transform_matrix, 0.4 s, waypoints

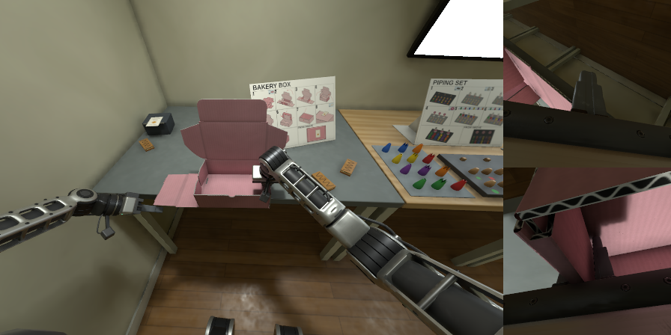R 539 -12 812, 41 3 -91, -8 100 0, 16. L 419 376 759, 37 -62 -69, 22 78 -58, 0. Base. Camera 120 7 1298, 71 7 -70, 9 -100 0
right matrix: -0.909 -0.076 0.410 0.539 -0.069 0.997 0.034 -0.012 -0.411 0.002 -0.912 0.812; gripper: 0.016
left matrix: -0.903 0.221 0.367 0.419 -0.060 0.783 -0.619 0.376 -0.424 -0.581 -0.695 0.759; gripper: 0.000
base: 0.000 0.000 0.000

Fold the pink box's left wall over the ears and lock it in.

right matrix: -0.903 -0.075 0.423 0.541 -0.068 0.997 0.032 -0.015 -0.425 0.000 -0.905 0.815; gripper: 0.000
left matrix: -0.904 0.220 0.366 0.423 -0.060 0.783 -0.619 0.372 -0.423 -0.581 -0.695 0.776
